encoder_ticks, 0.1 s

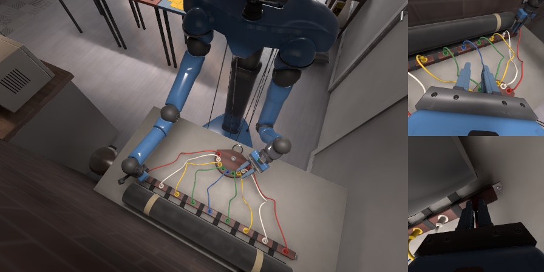R joints 3 52 46 0 -99 -165, 705 -253 49, -1 0 -100, -31 -95 0, 14. L joints 20 6 138 44 -101 150, 501 212 207, 67 -47 -57, -58 -82 0, 27. Torso joints 612. Base. Camera 772 157 1080, -38 -20 -90, -43 90 -1
2087,2643,2570,2048,926,170,14,2280,2118,3618,2544,895,3759,27,612,0,0,2048

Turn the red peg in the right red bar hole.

2087,2647,2559,2047,937,169,0,2278,2120,3616,2542,895,3759,27,612,0,0,2048
